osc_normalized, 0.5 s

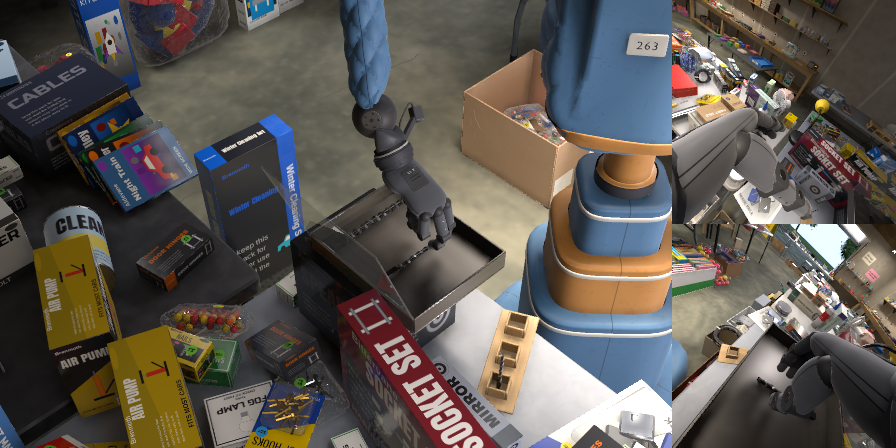R 384 -418 251, 0 0 -100, 71 71 0, 33, tips 17 22 124, 26 71 125, 6 72 125, -13 40 67. L 581 80 520, -6 -86 -50, -99 -2 16, 96, tips 17 13 122, 29 -106 124, 6 -107 125, -18 -107 121. Camera 1415 -426 1311, -70 -10 -71, -8 100 -6

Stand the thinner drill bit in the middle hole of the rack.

[0.021, -0.010, -0.022, 0.000, 0.000, 0.000, 0.32, 0.000, 0.000, 0.000, 0.000, 0.000, 0.000, 0.000, 0.000, 0.000, 0.000, 0.000, 0.000, 0.000, 0.000, 0.000, 0.000, 0.000, 0.000, -1.00, 0.000, 0.000, 0.000, 0.000, 0.000, 0.000, 0.000, 0.000, 0.000, 0.000, 0.000, 0.000]
